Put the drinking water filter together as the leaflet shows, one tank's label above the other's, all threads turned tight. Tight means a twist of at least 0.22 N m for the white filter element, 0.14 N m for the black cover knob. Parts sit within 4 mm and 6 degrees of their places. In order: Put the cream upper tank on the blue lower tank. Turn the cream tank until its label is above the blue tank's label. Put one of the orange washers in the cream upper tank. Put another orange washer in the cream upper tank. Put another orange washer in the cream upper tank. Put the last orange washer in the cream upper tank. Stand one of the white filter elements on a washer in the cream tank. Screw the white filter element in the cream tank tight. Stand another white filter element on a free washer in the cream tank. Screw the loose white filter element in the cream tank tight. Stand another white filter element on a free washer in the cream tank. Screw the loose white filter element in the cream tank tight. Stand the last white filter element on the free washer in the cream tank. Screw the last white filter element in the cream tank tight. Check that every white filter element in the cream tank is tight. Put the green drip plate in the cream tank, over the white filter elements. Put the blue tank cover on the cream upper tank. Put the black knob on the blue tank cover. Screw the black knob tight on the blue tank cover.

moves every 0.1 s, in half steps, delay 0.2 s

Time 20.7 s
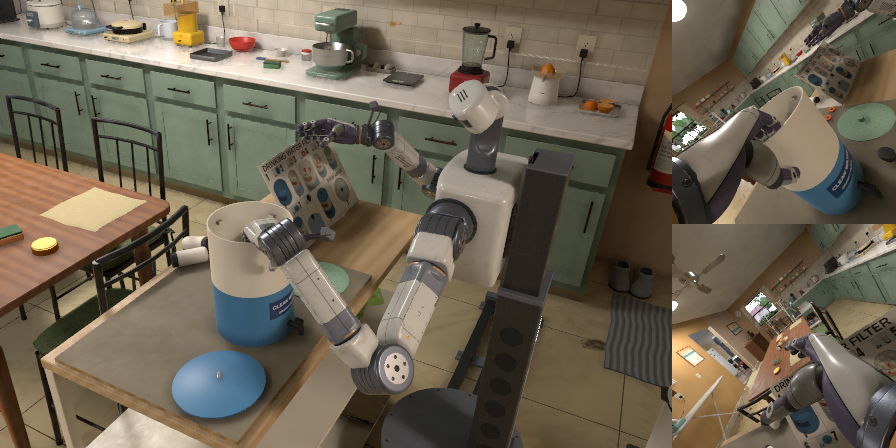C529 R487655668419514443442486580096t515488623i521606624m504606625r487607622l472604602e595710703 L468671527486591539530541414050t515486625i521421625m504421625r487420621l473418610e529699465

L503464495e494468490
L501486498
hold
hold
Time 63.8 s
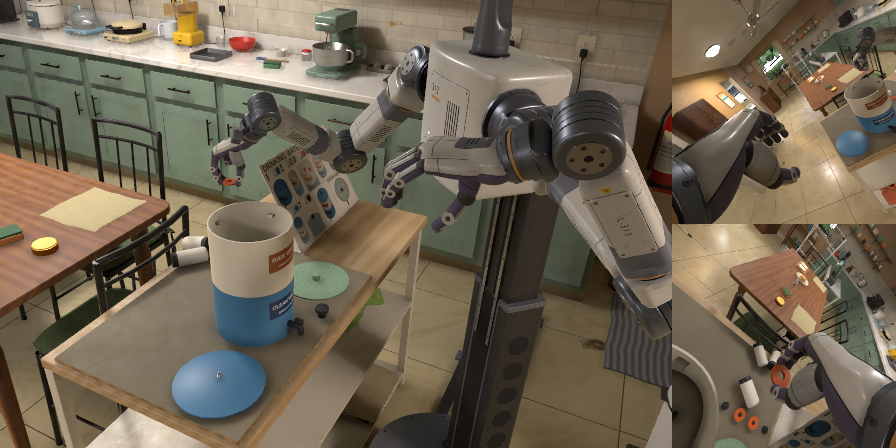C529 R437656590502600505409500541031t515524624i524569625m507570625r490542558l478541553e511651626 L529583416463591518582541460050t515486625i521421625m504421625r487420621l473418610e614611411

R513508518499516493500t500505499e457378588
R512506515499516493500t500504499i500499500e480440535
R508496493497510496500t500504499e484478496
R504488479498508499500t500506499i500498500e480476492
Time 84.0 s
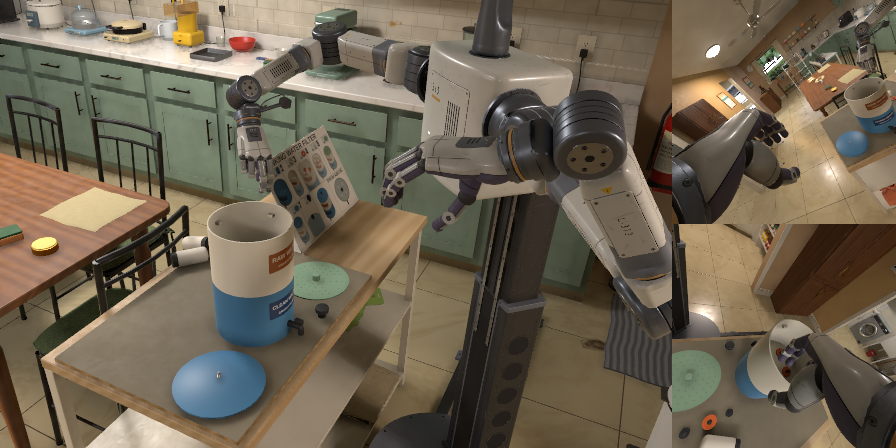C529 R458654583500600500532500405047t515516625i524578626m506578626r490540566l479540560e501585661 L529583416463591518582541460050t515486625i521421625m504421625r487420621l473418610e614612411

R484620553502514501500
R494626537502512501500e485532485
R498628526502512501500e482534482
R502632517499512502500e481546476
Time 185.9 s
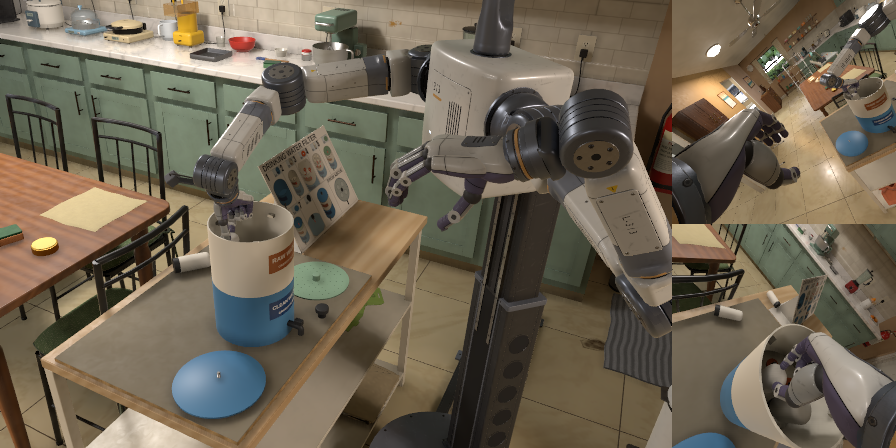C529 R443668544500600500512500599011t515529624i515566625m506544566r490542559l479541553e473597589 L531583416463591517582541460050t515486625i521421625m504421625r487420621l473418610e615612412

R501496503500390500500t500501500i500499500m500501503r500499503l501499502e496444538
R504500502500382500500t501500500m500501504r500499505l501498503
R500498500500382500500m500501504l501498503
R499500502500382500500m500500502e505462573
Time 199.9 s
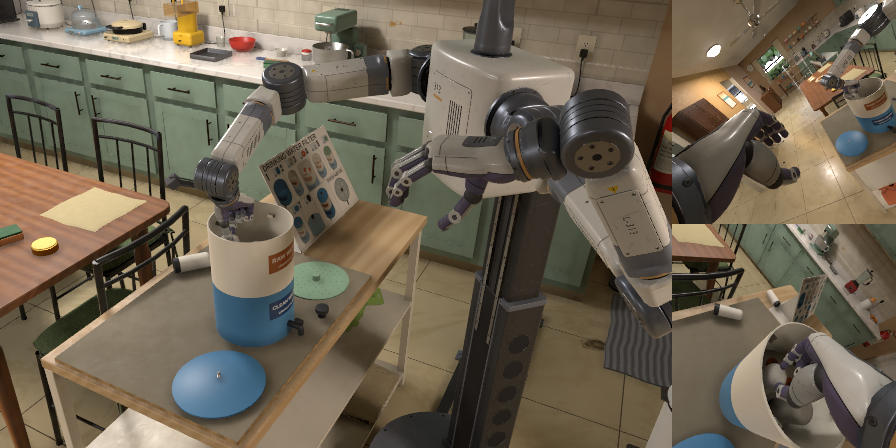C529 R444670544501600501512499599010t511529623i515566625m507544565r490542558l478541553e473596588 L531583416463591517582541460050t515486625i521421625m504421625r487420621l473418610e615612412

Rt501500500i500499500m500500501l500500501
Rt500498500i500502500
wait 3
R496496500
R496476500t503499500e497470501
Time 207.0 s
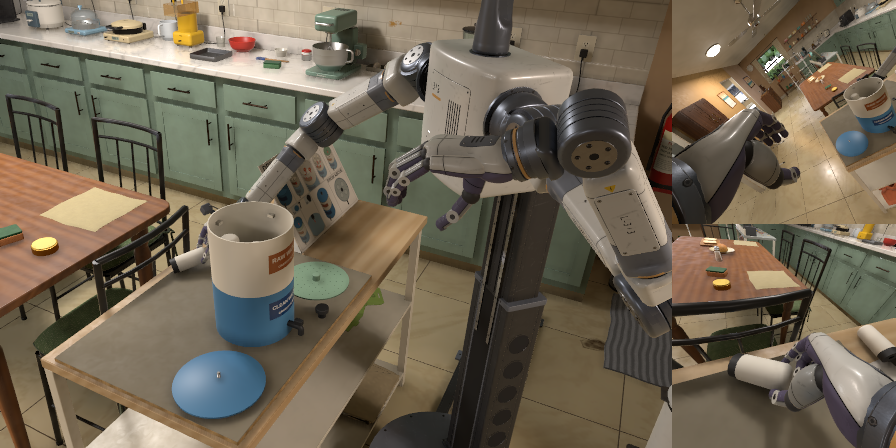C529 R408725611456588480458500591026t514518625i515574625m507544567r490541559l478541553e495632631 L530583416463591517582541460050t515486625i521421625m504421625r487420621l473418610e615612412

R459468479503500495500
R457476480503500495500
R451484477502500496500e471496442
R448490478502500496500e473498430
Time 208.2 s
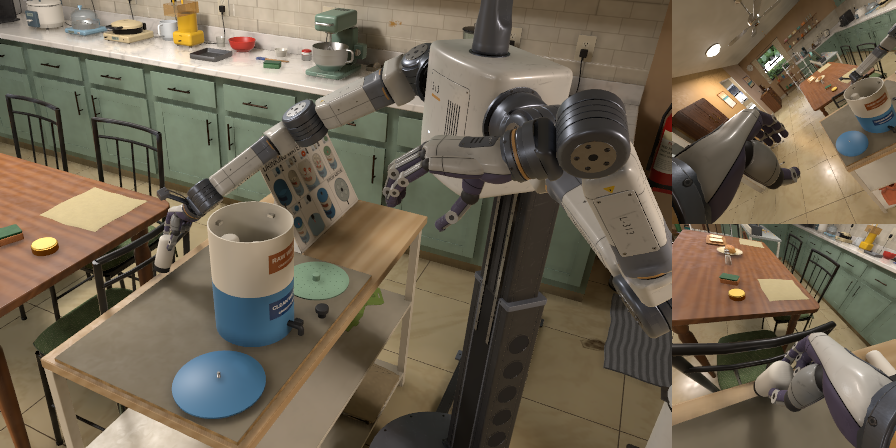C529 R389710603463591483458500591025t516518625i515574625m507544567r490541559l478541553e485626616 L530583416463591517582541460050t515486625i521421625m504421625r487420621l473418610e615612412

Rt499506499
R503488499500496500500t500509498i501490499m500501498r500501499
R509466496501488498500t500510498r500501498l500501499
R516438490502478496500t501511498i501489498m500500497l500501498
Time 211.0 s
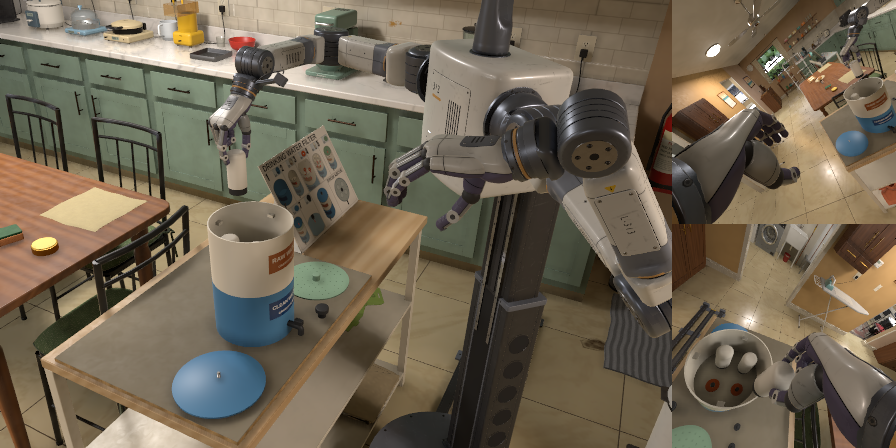C529 R447631566507600494440500420026t515519624i515573625m507545563r490543557l478542551e499587660 L530583416463591517582541460050t515486625i521421625m504421625r487420621l473418610e615612412

R566516455503442508500
R556516462501450507500
R543514470500462504500
R527510483501476503500
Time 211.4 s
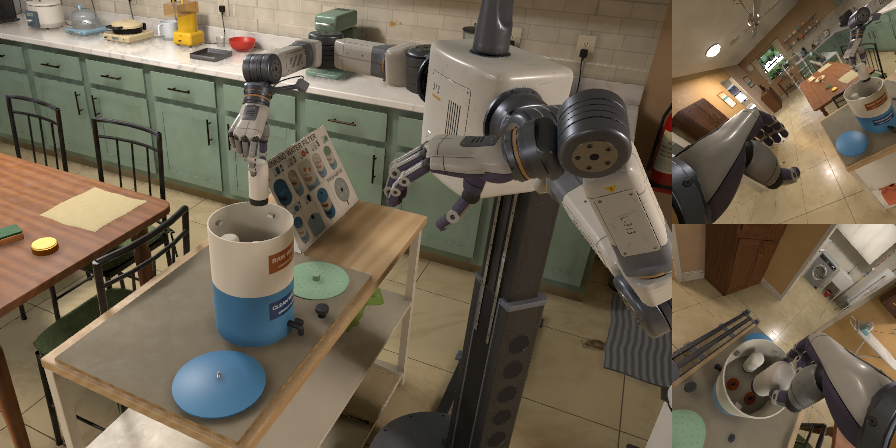C529 R461633557503600499479500402026t515519624i515573625m507545563r490543557l478542551e496589656 L530583416463591517582541460050t515486625i521421625m504421625r487420621l473418610e615612412

R513504493
hold
hold
R498522499498500495500
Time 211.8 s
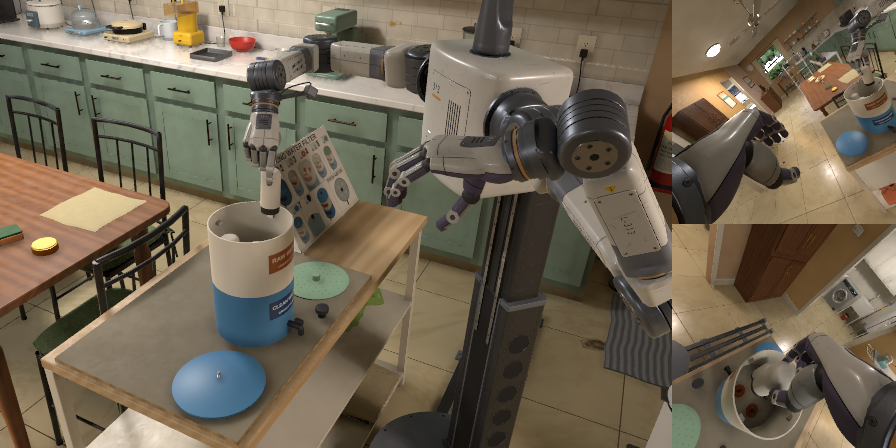C529 R467636553500600500499500400026t515519624i515573625m507545563r490543557l478542551e493590653 L530583416463591517582541460050t515486625i521421625m504421625r487420621l473418610e615612412

R498546499498500490500
R497564501499500488500e497516494
R496568500500498491500
R497570501501490494500
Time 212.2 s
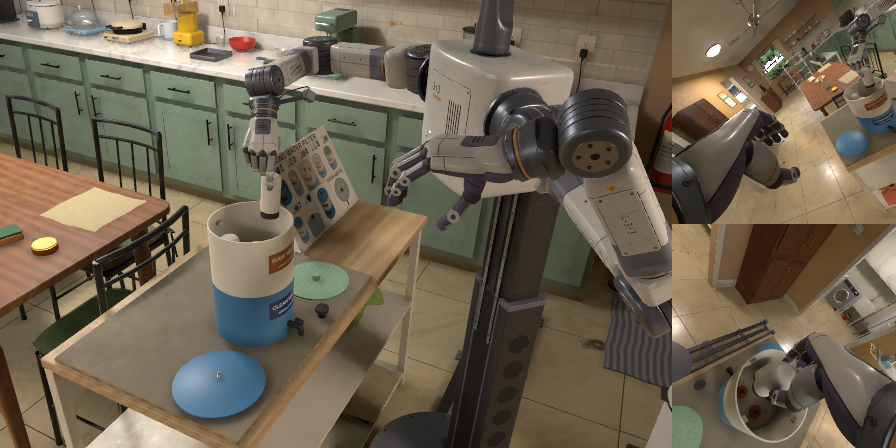C529 R468640553504600499499500400026t515519624i515573625m507545563r490543557l478542551e493592653 L530583416463591517582541460050t515486625i521421625m504421625r487420621l473418610e615612412

R500566500499484497500
R502556501500482500500
R503546499500484500500
R500526500
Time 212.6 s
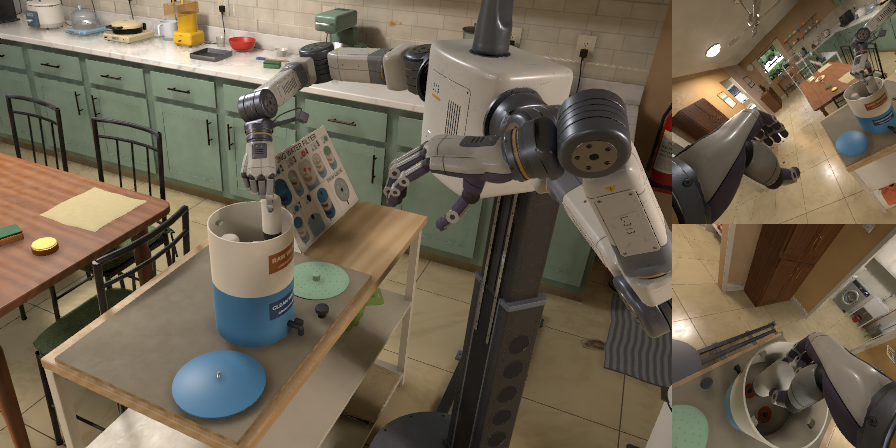C529 R467656553509600500506499400026t515519624i515573625m507545563r490543557l478542551e492598650 L530583416463591517582541460050t515486625i521421625m504421625r487420621l473418610e615612412

hold
hold
hold
hold
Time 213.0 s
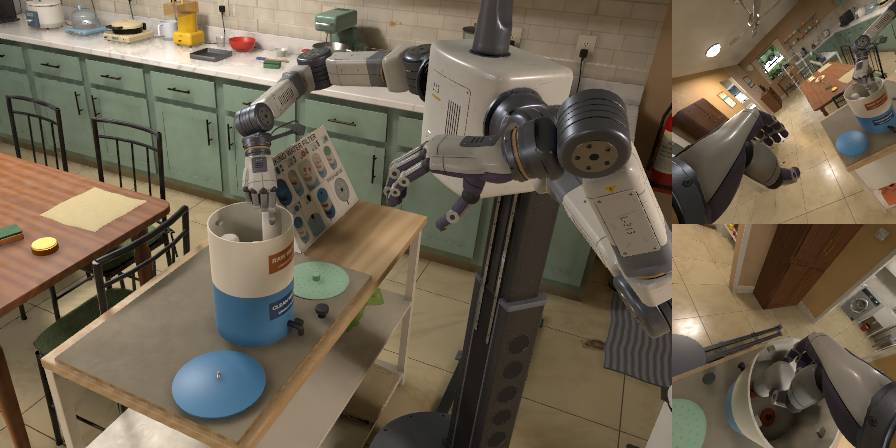C529 R467660553509600500512499401026t515519624i515573625m507545563r490543557l478542551e491600649 L530583416463591517582541460050t515486625i521421625m504421625r487420621l473418610e615612412

hold
hold
R500496500
hold
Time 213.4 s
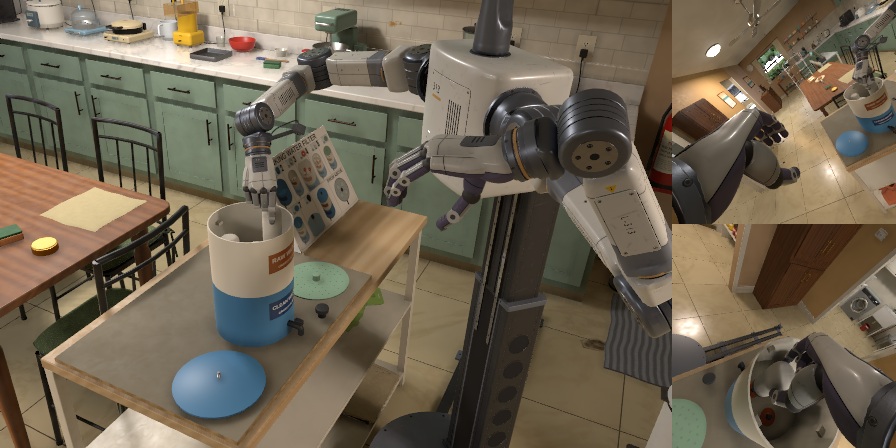C529 R467660553509600500512499401026t515519624i515573625m507545563r490543557l478542551e491600649 L530583416463591517582541460050t515486625i521421625m504421625r487420621l473418610e615612412

hold
hold
R503518499
R504538500502498501500
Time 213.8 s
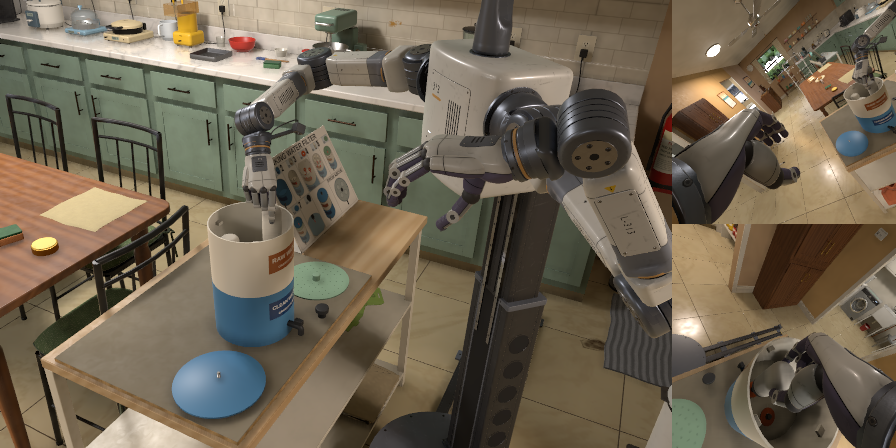C529 R467660553509600500512499401026t515519624i515573625m507545563r490543557l478542551e491600649 L530583416463591517582541460050t515486625i521421625m504421625r487420621l473418610e615612412

R505546498
R504540500
R503524499
hold
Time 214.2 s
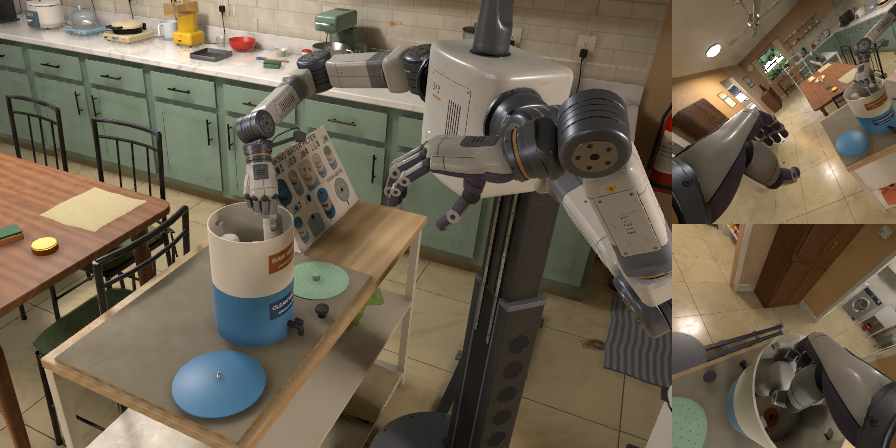C529 R468666553508600501512500401026t515519624i515573625m507545563r490543557l478542551e491602648 L530583416463591517582541460050t515486625i521421625m504421625r487420621l473418610e615612412

hold
hold
R500500500
R499502502
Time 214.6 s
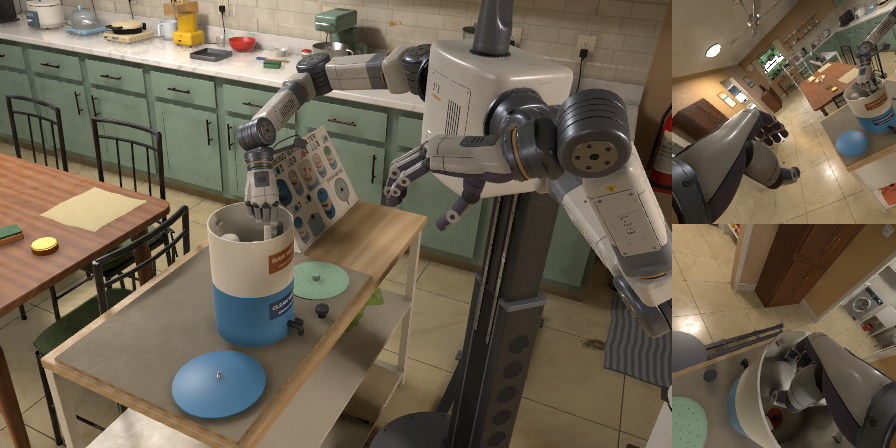C529 R468669553508600501513500401026t515519624i515573625m507545563r490543557l478542551e491604648 L530583416463591517582541460050t515486625i521421625m504421625r487420621l473418610e615612412

R499506502
R500510500
R500512500
R498510499
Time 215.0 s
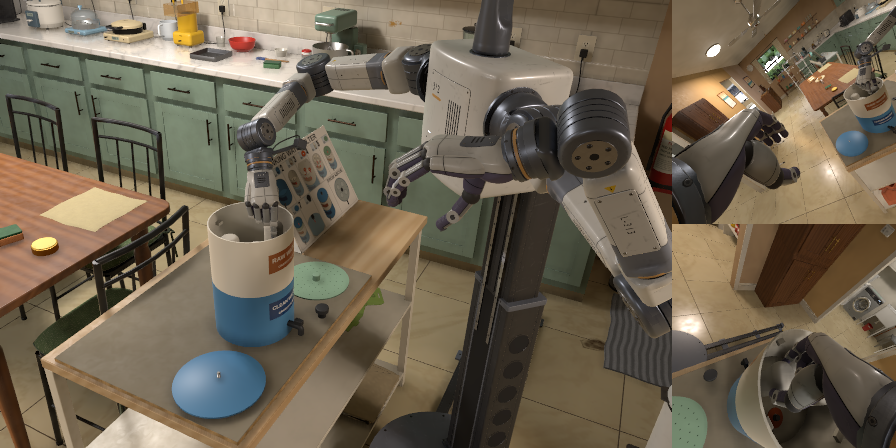C529 R468670553508600501512500401026t515519624i515573625m507545563r490543557l478542551e491604648 L530583416463591517582541460050t515486625i521421625m504421625r487420621l473418610e615612412

R497506501
hold
hold
hold
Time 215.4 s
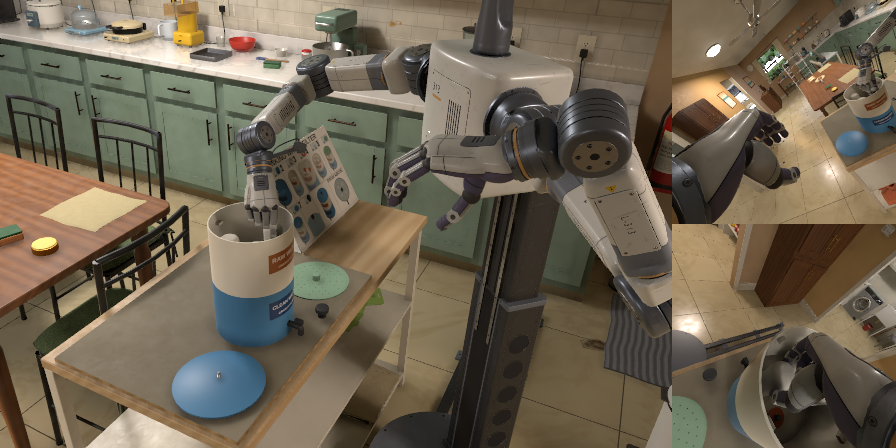C529 R468672553508600501512500401026t515519624i515573625m507545563r490543557l478542551e491605647 L530583416463591517582541460050t515486625i521421625m504421625r487420621l473418610e615612412

R500504500t500506499i500495499
Rt500501500i500500501e498496499
Rt500498500i500502500
Rt500496500i500503500
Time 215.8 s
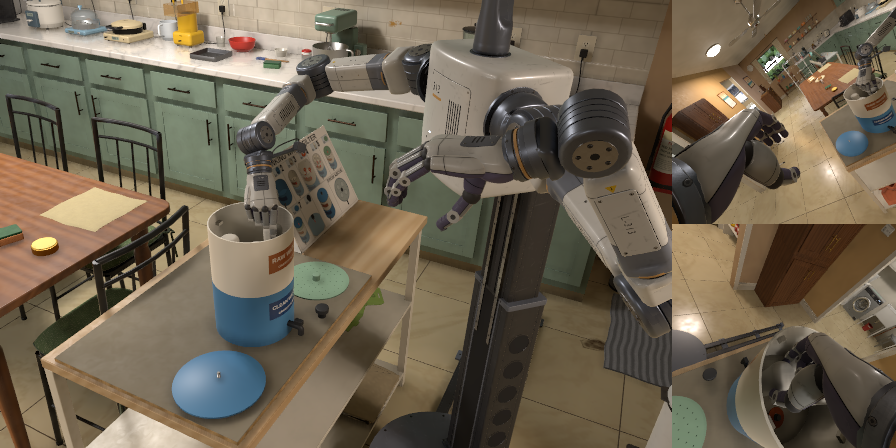C529 R468672553508600501512500401026t515518624i515574625m507545563r490543557l478542551e491605647 L530583416463591517582541460050t515486625i521421625m504421625r487420621l473418610e615612412

Rt500494500i500507499m500499503r500499502l500499501
Rm500499507r500498503l500499504
Rt500497500i500504500m500498507r500497504l500499503
Rm500499507r500499506l501499506
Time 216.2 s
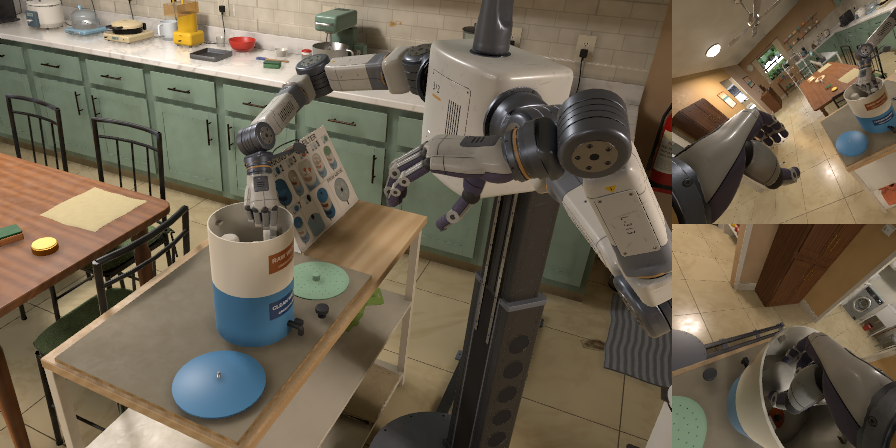C529 R468672553508600501512500401033t515513624i515579625m507544565r490542558l478541552e491604647 L530583416463591517582541460050t515486625i521421625m504421625r487420621l473418610e615612412

R500492500499500502500l501499504
R502480501499500506500m500500503r500500504l501499504
R504468502499500511500t500501500
R504466502498500512500r500500502
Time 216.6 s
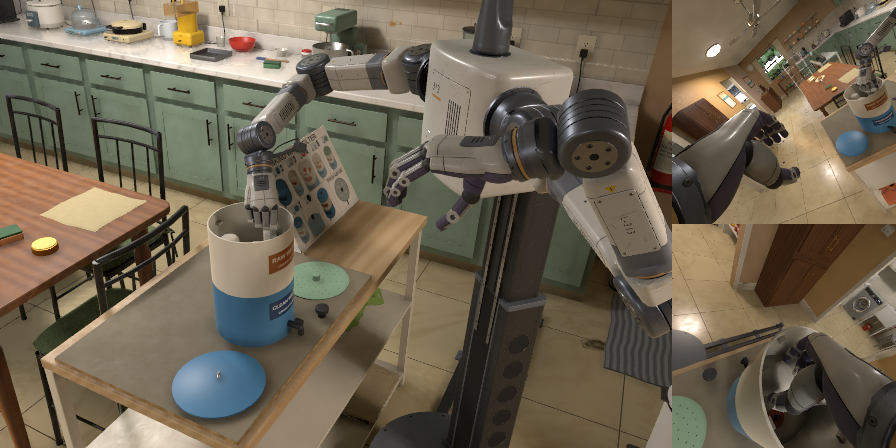C529 R468671553507600501512500401036t515512624i514582625m507543573r490541564l478539558e491604647 L530583416463591517582541460050t515486625i521421625m504421625r487420621l473418610e615612412

R502472501498478508500t500512500i500488500
R500486500498440504500
R498496499500408500500t500511500i500488500e462510444
R499502497501390498500t500504500
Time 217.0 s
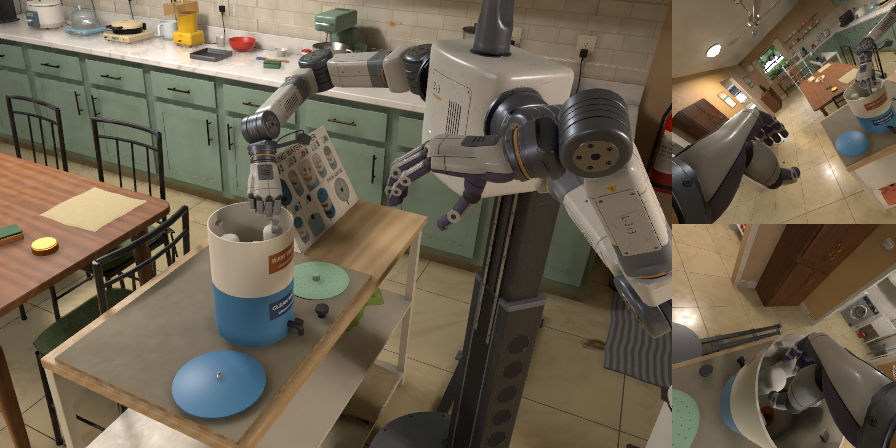C529 R468665553500600500523500403027t515518624i514576626m507543574r490540566l479539559e492601650 L531583416463591517582541460050t515486625i521421625m504421625r487420621l473418610e615612412

R499500497500382500500t500502500i500495500
R501500498500382500500t500503500e452504405
R501500498500380500500t501502499i501496499
R500500500503380499500t501510498i502489497m500500499r500500498l500500499
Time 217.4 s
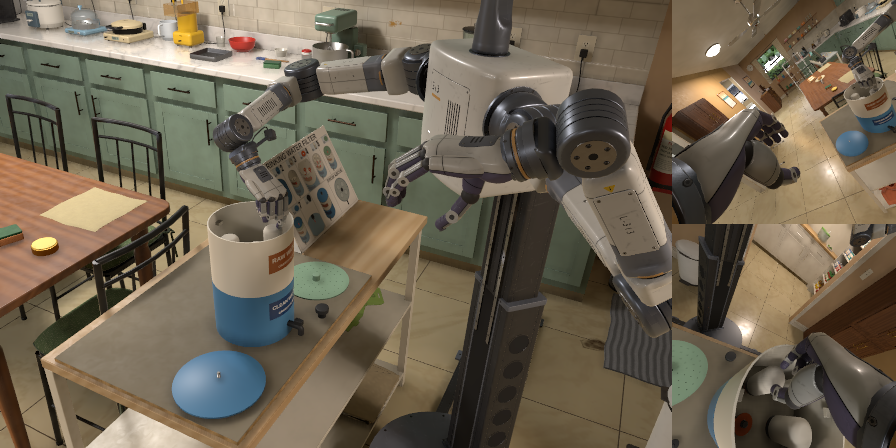C529 R468665553500600500584500446015t515525624i515567626m507543574r490540566l479539559e484604636 L530583416463591517582541460050t515486625i521421625m504421625r487420621l473418610e615612412

R500500500503378499500t500502500i500498500m500501501r500500499l501500500e470492406
R500500500502382501500t500507499i501493499m500501499r500500499l500500499e472464415
R500500500502380501500t499497501i499506501m499500501r500500501l500500501e474436424
R500500500502380501500i499505501e479422428
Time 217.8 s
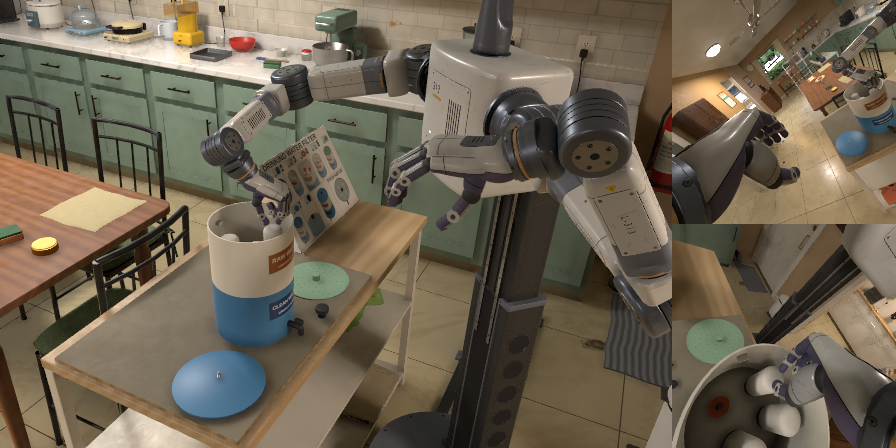C529 R468665553501600499597500526007t516530624i516561624m507543574r490540565l479539559e476604617 L530583416463591517582541460050t515486625i521421625m504421625r487420621l473418610e615612412

R500504500502394501500m500500501
R500518500502436501500e496484469
R499530502500492500500e500508491
R499522502500554500500e503518515
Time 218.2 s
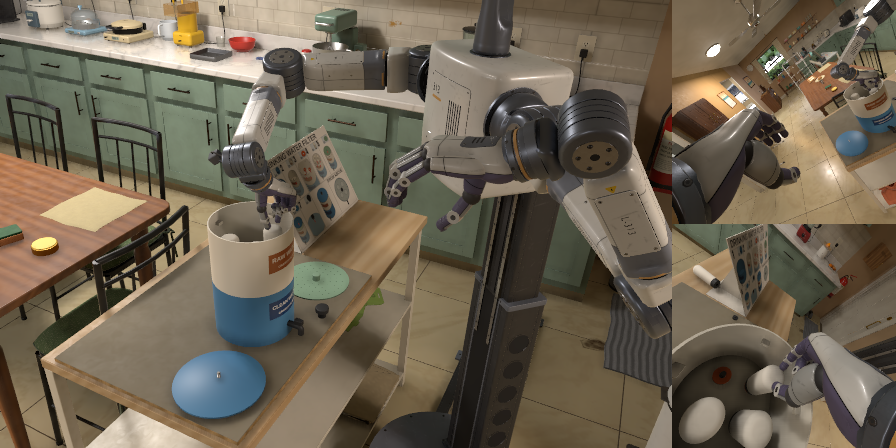C529 R468666553500600500549500587011t515528624i515565626m506544574r490540566l478539560e472591603 L531583416463591518582541461050t515486625i521421625m504421625r487420621l473418610e615612412

R499514502500596500500e505522534
R497514501500618500500t502500500e510528555
R497512501498622499500e513524570
R498512504498624499500e522528588
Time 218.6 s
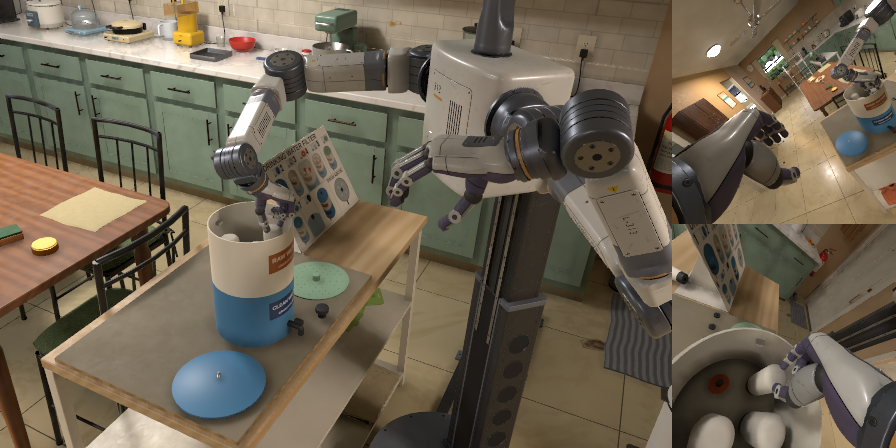C529 R468668552499600501586500551013t513527624i515566626m507544574r490540566l478539560e473594608 L531583416463591517582541460050t515486625i521421625m504421625r487420621l473418610e615612412

R498512504498622499500e526524593
R498510504501624498500t503501501e532514598
R498510504501622498500e539506599
R498510504498622499500t504502501e548500604
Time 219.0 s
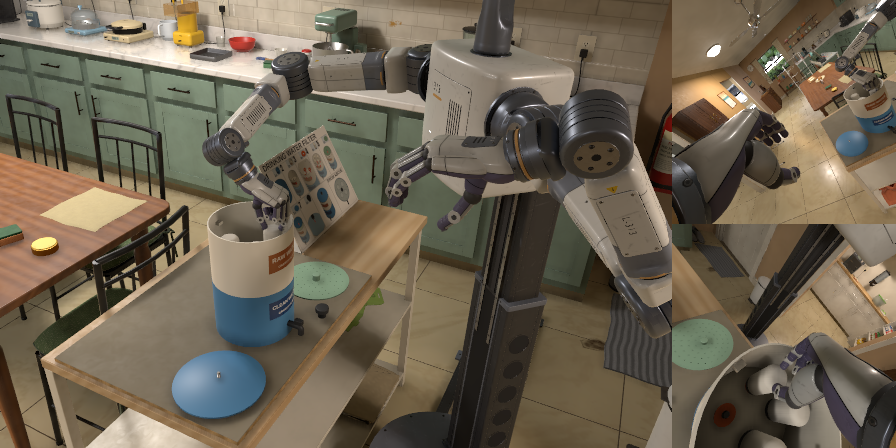C529 R468668552499600500595501470013t513527624i515566625m507544574r490540566l478539560e477598625 L531583416463591517582541461050t515486625i521421625m504421625r487420621l473418610e615612412

R500512504498620499500t504502500e549492596
R502512505499612497500t504502500e546488580
R503512504499602497500e538486561
R503510504499590497500e531484545
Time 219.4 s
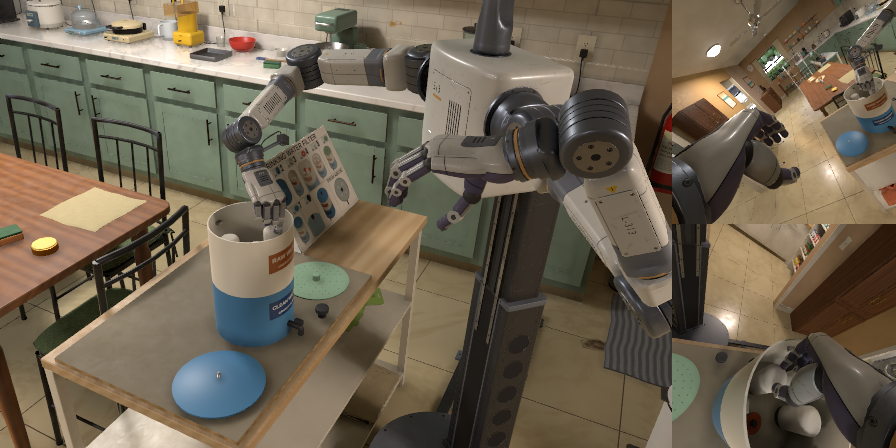C529 R467668552499600501551501414013t514527625i515566626m507544574r490540566l478539560e484596640 L531583416463591517582541460050t515486625i521421625m504421625r487420621l473418610e615612412

R504510502498576499500t505502500i501498499e522482532
R504510502498568499500e516488522
R504510502499564497500e511492517
R506510501499566497500t505502500e510506512
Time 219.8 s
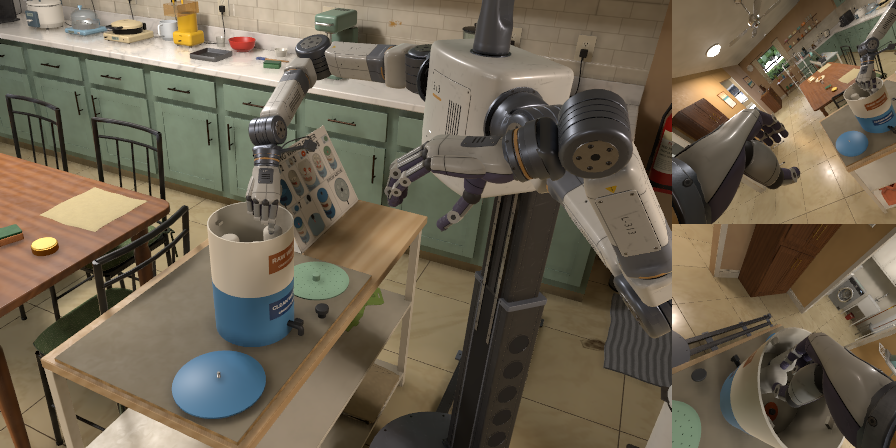C529 R467668553499600500495500400013t514527625i515567625m507544574r490540566l478539560e490592649 L531583416463591517582541460050t515486625i521421625m504421625r487420621l473418610e615612412

R506510501499568497500t502505499i500497499
R504510500498570499500t502508498i501493498m500500498r500500498l500500498
R503510499498578499500i501493499m500500497r500500497l501500497
R501510498498594499500t503506499m500500497
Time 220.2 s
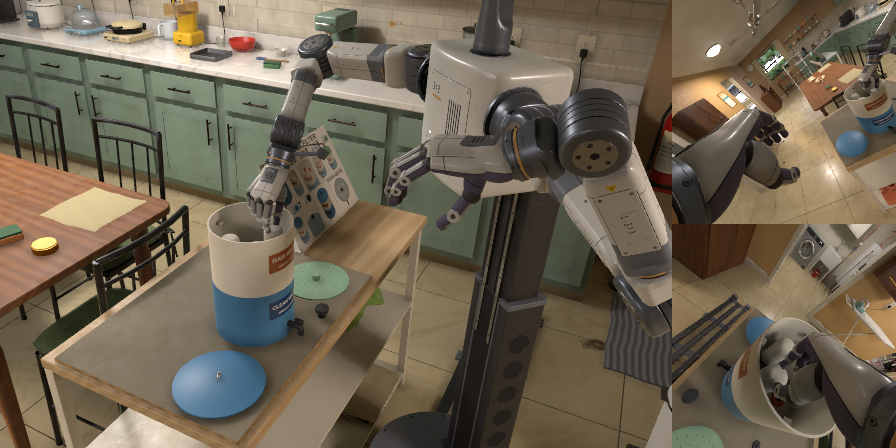C529 R468668553500600500447500415012t513529624i515568625m507544574r490540566l478539559e492594652 L530583416463591517582541460050t515486625i521421625m504421625r487420621l473418610e615612412

R501508498498606499500m500500497r500501498l500501498e472550449
R501508498498614499500t504506499e460550425
R499508497500620500500
R499508497500624500500r500500499
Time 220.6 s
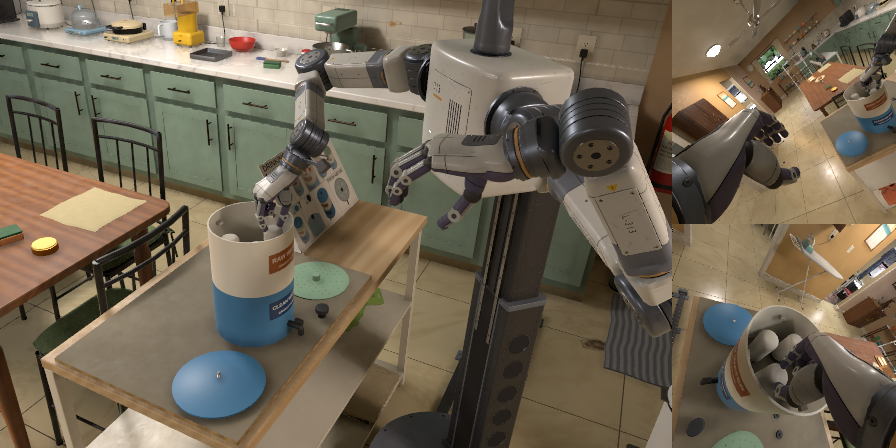C529 R468668553500600500409500459011t512529624i515567625m507544570r490541563l479540556e490601647 L531583417463591517582541460050t515486625i521421625m504421625r487420621l473418610e615612412

R501508498500624500500e468562389
R501508498501622498500t505507499m500500499e467528390
R499510497501622498500r500500499l501500499e457474392
R499508497501622498500e456438398
